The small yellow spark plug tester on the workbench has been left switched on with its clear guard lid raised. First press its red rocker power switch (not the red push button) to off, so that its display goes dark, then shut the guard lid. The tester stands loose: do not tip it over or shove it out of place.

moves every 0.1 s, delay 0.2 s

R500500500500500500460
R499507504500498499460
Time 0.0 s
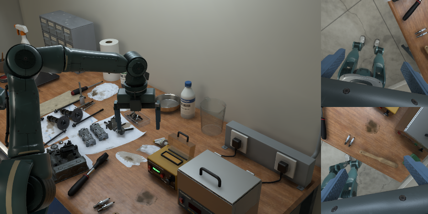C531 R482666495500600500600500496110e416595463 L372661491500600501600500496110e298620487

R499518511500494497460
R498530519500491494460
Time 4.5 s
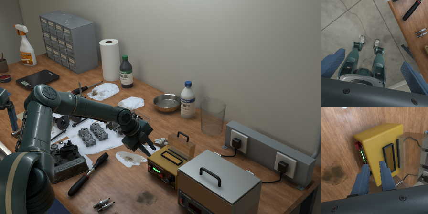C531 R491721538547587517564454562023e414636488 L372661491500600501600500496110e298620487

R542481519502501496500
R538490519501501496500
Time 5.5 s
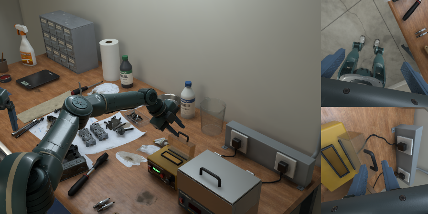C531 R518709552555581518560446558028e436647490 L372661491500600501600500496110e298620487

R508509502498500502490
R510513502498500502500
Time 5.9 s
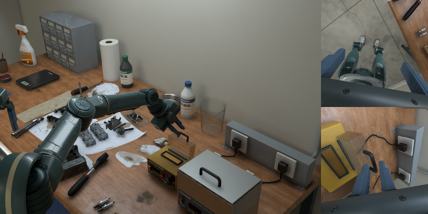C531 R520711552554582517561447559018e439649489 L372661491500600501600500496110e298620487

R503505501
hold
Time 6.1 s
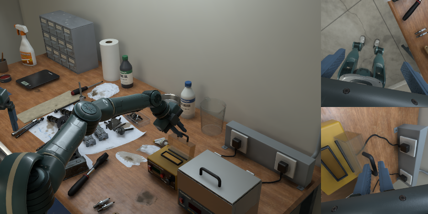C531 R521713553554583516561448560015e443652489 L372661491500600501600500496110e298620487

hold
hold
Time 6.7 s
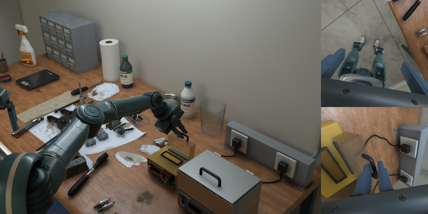C531 R522715553554583516561448560010e444653488 L372661491500600501600500496110e298620487

R499498498
R495496494
R488496490501500499500
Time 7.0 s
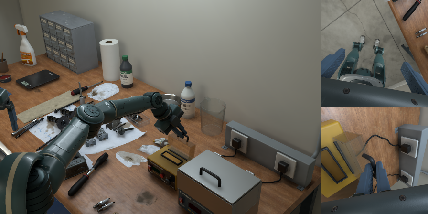C531 R522715553554583516561448560009e444653488 L372661491500600501600500496110e298620487

R481497485e468477506
R477500481501500499500e465475504
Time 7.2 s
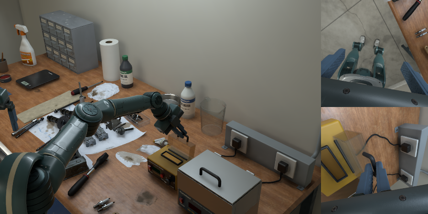C531 R521714552554583517561448560009e442651489 L372661491500600501600500496110e298620487

R475505479500500499500e466479502
R475510478500500499500
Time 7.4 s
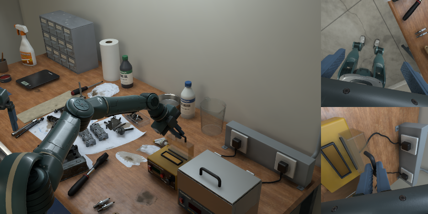C531 R517713548555582518561447559009e431644490 L372661491500600501600500496110e298620487

R477514480501500499500
R480518482501501499500
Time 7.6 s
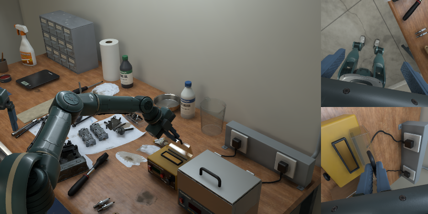C531 R512714543556581518560446559009e424640490 L372661491500600501600500496110e298620487

R483521485501501499500
R486522488501500499500
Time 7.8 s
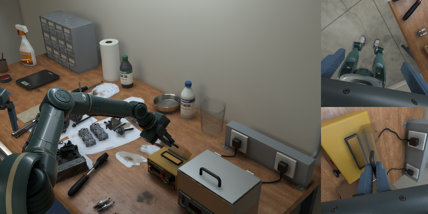C531 R508716540556581519560445558009e422639490 L372661491500600501600500496110e298620487

R491519491
R494516494500500499500
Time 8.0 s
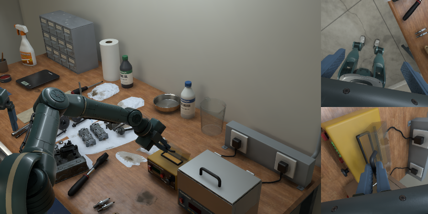C531 R504721536557580519560444558009e418639489 L372661491500600501600500496110e298620487

R496513496
R497510498
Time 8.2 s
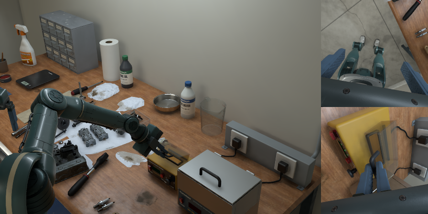C531 R502725534557579520559443557009e417640489 L372661491500600501600500496110e298620487

R498507499501500500500
R499505499
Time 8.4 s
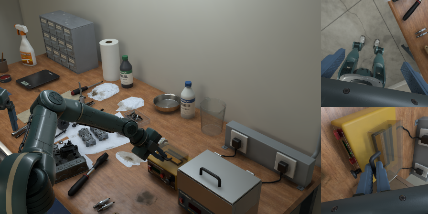C531 R501728533558579520559443557009e416642490 L372661491500600501600500496110e298620487

R500503499
R499503500
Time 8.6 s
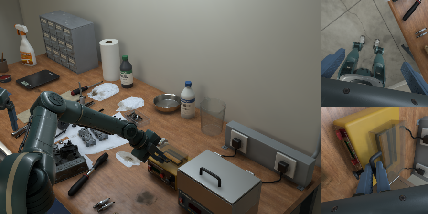C531 R501729533558579520559442557009e416642490 L372661491500600501600500496110e298620487

R499503500
R499503500
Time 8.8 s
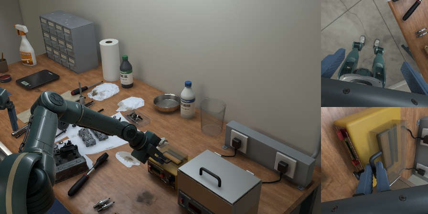C531 R501730533558579521558442557009e416642490 L372661491500600501600500496110e298620487

R499505499
R498504499499500500505
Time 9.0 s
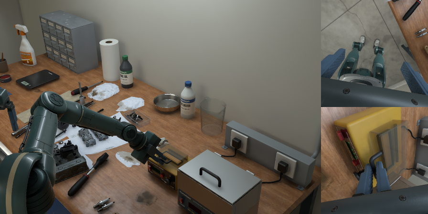C531 R501730533558579521558442557009e416643490 L372661491500600501600500496110e298620487

R498502499
R496495499
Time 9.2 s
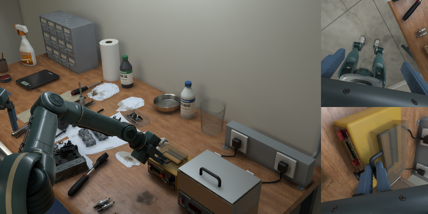C531 R501730533558578521558442557009e416643490 L372661491500600501600500496110e298620487

R492487498
R488479496500500501516
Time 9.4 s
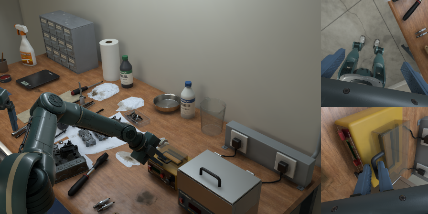C531 R501731533559578520558442557014e415643490 L372661491500600501600500496110e298620487

R488473494500500502500
R489469493499499505540
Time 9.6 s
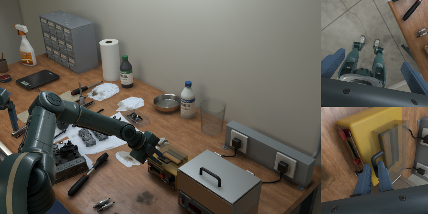C531 R499727532558579520558442557018e413639489 L372661491500600501600500496110e298620487

R493464492498498507540e503460488
R496463491497498508540e507461487
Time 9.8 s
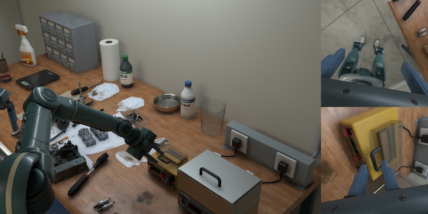C531 R496723531557579520559443557030e412636488 L372661491500600501600500496110e298620487

R498465491497498508540
R500470493497498508540
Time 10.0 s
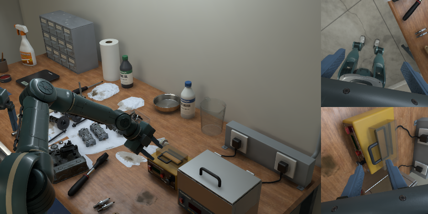C531 R495716529553582520561447559048e412628486 L372661491500600501600500496110e298620487

R501479495498499506540
R501487497499500504535
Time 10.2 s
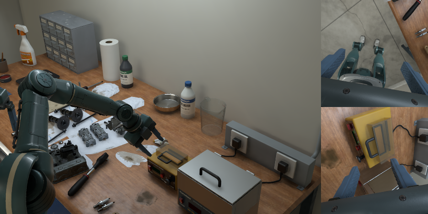C531 R494708528548586519563452561066e414621483 L372660491500600501600500496110e298620487

R500494499
hold
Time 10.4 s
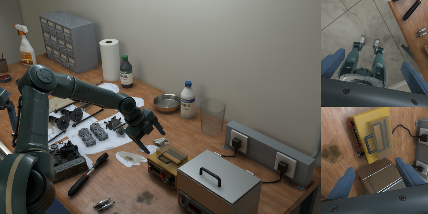C531 R494703526544588518564456562084e415617481 L372661491500600501600500496110e298620487

hold
R500500500
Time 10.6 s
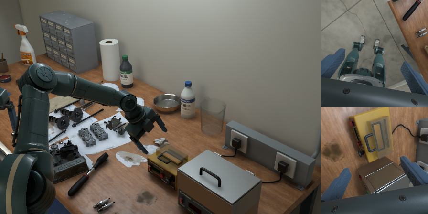C531 R494702526542589517565457563102e416616481 L372661491500600501600500496110e298620487

hold
hold
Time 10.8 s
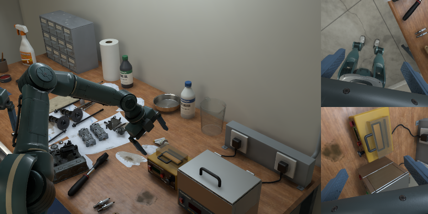C531 R494702526542589517565457563110e416616481 L372661491500600501600500496110e298620487

hold
hold
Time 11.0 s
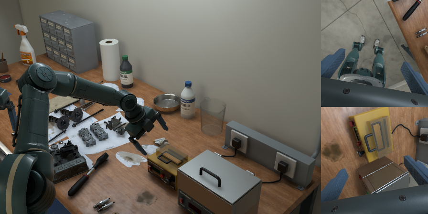C531 R494702526542589517565457563110e416616481 L372661491500600501600500496110e298620487

hold
hold
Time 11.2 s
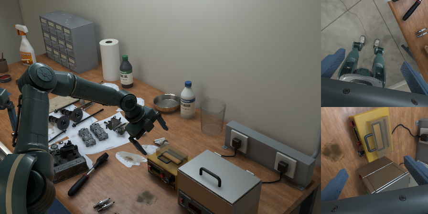C531 R494702526542589517565457563110e416616481 L372661491500600501600500496110e298620487

hold
hold
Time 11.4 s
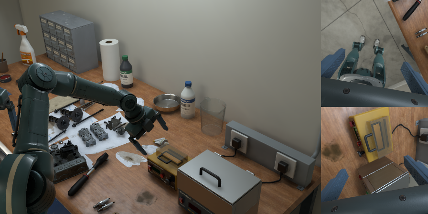C531 R494702526542589517565457563110e416616481 L372661491500600501600500496110e298620487

done
